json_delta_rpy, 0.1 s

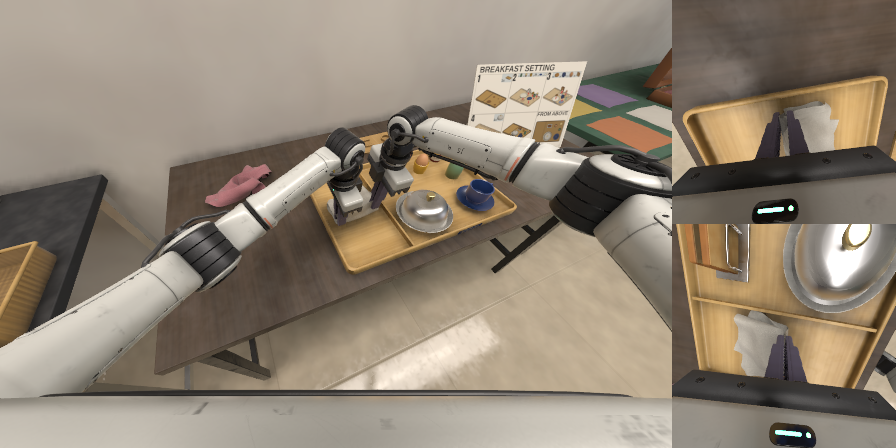R 604 -114 880, 13 10 -99, -91 -38 -16, 3. L 562 -12 861, 16 2 -99, 91 38 16, 13. Base. Head 0 52. Camera 145 0 1361, 62 0 -78, 0 -100 0

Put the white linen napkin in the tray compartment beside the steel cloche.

{"right": {"position": {"x": -6.7, "y": -1.8, "z": -0.1}, "rotation": {"roll": 0.2, "pitch": -0.3, "yaw": 0.0}, "grip": 0.00}, "left": {"position": {"x": -7.1, "y": -1.6, "z": -0.4}, "rotation": {"roll": 0.2, "pitch": 0.0, "yaw": 0.0}, "grip": 0.05}}
